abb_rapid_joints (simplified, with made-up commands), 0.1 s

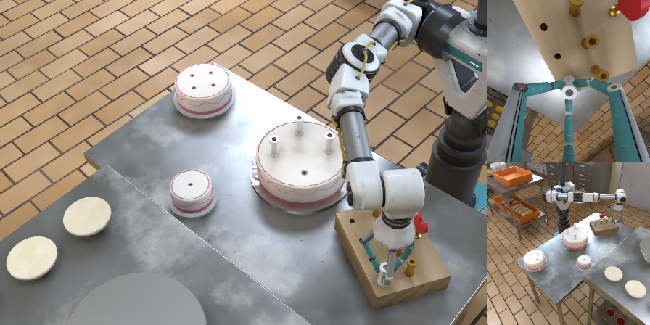R joints 117 -15 -106 43 -66 87 130, 616 245 104, 0 0 -100, -26 96 0, 16, tips 0 -14 198, 13 8 199, -12 7 199. Torso joints 185. Base. Camera 1246 674 1292, -37 -56 -74, -80 60 -6
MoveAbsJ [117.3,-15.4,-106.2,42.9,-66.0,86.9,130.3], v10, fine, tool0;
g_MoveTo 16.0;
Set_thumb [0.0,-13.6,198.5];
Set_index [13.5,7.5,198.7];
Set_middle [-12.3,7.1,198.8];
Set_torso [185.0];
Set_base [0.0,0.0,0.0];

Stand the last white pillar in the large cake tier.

MoveAbsJ [117.5,-15.4,-106.1,42.7,-65.9,87.2,130.2], v10, fine, tool0;
g_MoveTo 1.0;
Set_thumb [0.0,-1.5,194.7];
Set_index [-3.1,-1.2,192.9];
Set_middle [4.0,-2.2,192.9];
